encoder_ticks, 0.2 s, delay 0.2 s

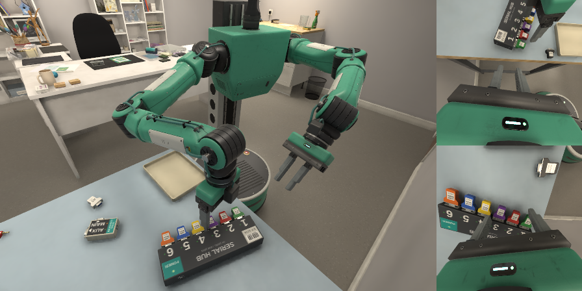R joints 60 61 -48 88 74 -106 -3, 602 -493 851, -3 -1 -100, -38 92 0, 84. L joints 95 -13 -100 51 -60 49 -32, 647 -316 906, 3 -64 -77, -100 -5 0, 28. Torso joints 509. Camera 871 -667 1300, -67 43 -60, 52 86 3
2732,2739,1502,3045,2895,844,2015,84,3130,1900,915,2632,1370,2607,1682,28,509

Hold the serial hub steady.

2778,2709,1473,2957,2870,863,1608,84,3155,1833,731,2647,1264,2309,2073,28,508
